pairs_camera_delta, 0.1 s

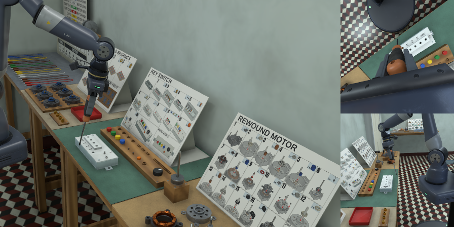R -288 -18 1353, -30 88 36, -25 -43 87, 33. Base. Camera 747, 8 -92 -38

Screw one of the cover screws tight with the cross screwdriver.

position x=-10 y=-17 z=+30 rotation rx=+2.7 ry=-16.2 rz=-12.8 grip=-33 | base forward=+0 left=+0 turn_left=+0.0
